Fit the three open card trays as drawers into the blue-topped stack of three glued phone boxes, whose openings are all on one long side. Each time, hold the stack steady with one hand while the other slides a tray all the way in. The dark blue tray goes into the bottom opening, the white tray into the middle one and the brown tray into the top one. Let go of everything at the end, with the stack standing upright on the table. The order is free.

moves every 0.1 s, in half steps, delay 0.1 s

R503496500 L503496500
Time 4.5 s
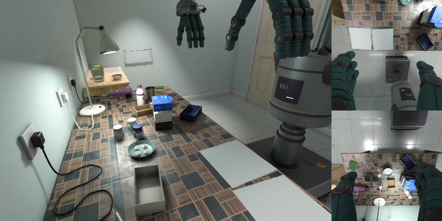C525 R539513529499600500533500405202t500381732i537616735m500616735r463616735e636391573 L576512388500600500467500594202t500620732i537383734m500383734r463383734e681390411

R492506494500500503500t500506500i500494500m500494500r500494500
R477520485496500508500t500511500i500489500m500489500r500489500
R463534479493498511500t500511500i500489500m500489500r500489500
R458538475492498512500t500509499i500489499m500489499r500489499
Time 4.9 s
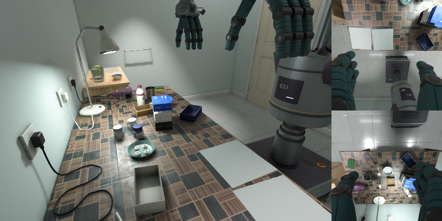C525 R534518526495600498533499406187t500391732i537606735m500606735r463606735e634393572 L576511388500600500467500594202t500620732i537383734m500383734r463383734e681390411

R455538475492498512500t500507499i500489499m500489499r500489499 L503498500
R457538474493498514500t500506500i500489500m500489500r500489500
R457538474492498515500t500506500i500488500m500488500r500488500
R458538472492498515500t500508500i500487500m500487500r500487500
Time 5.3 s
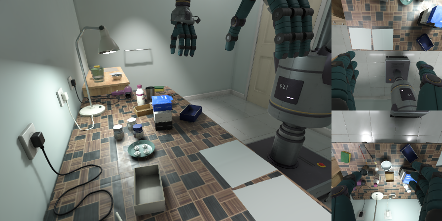C525 R524526521488599493534497406166t500398732i537593735m500593735r463593735e628397571 L576512388500600500467500594202t500620732i537383734m500383734r463383734e681390411

R457538474492498515500t500508500i500488500m500488500r500488500
R457538474493498516500t500509500i500488500m500488500r500488500
R455538475493498516500t500509499i500487500m500487500r500487500
R457538474490498516500t500510499
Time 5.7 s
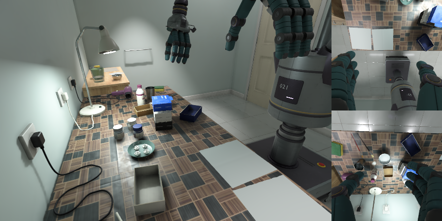C525 R514535515479597488536496407141t500408732i537577734m500577734r463577734e622402570 L576512388500600500467500594202t500620732i537383734m500383734r463383734e681390411

R457538474490500516500t500511499i500495500m500495500r500495500
R457538474492498515500t500511500i500497500m500497500r500497500
R457538474492498515500t500511500
R457538474492498515500t500502500i500497500m500497500r500497500
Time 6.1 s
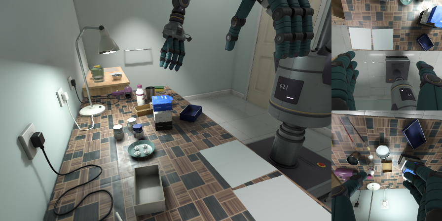C525 R504544510471594483537494407123t500420732i537571734m500571734r463571734e616408569 L576512388500600500467500594202t500620732i537383734m500383734r463383734e681390411

R458538475492498515500t500511500i500493500m500493500r500493500
R458538475492498515500t500504500i500500501m500500501r500500501
R459540477493500514500t500507500i500498500m500498500r500498500
R463542479495500512500t500501500i500503500m500503500r500503500
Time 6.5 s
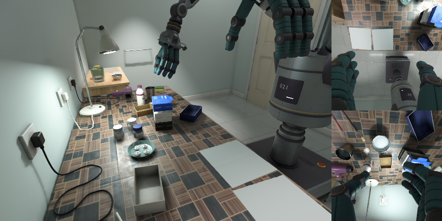C525 R494553505464591478539493408114t500426732i537569735m500569735r463569735e610414567 L576512388500600500467500594202t500620732i537383734m500383734r463383734e681390411

R468544480495500512500
R470544483495500510500
R474544485496500508500
R476544487498498507500i500501500m500501500r500501500
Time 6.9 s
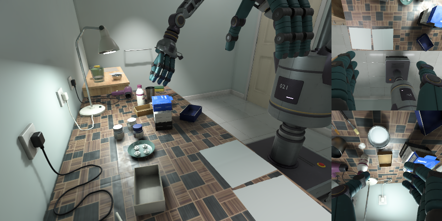C525 R487563501459588475539492408115t500427732i537570735m500570735r463570735e604422564 L576512388500600500467500594202t500620732i537383734m500383734r463383734e681390411

R480546488497498505500
R481546490
R485544492498502504500
R487544490
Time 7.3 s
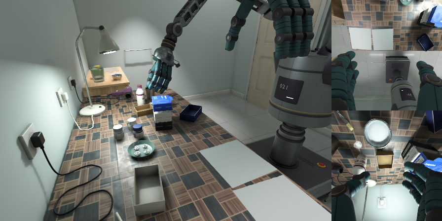C525 R482573498458587474540492409115t500427732i537570735m500570735r463570735e598430562 L576512388500600500467500594202t500620732i537383734m500383734r463383734e681390411

R488544492500500503500
R488544495
R488544495
R489544493
